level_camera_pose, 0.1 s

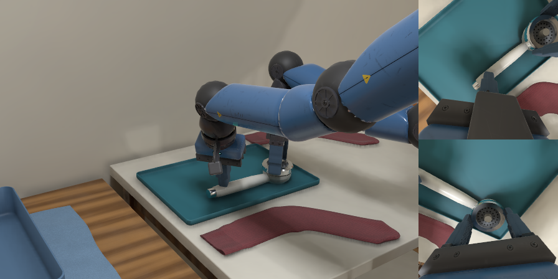R 170 497 1060, 0 100 0, 29 0 96, 70. L 43 502 979, 11 92 37, 96 0 -30, 0. Base. Camera 547, 1 39 92, 100 -2 0
R543624515500600500529500596070 L511625495511592537596500470000 B500500500

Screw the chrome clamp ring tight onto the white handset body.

R543624515500600500537500593085 L511627495512592537596500470000
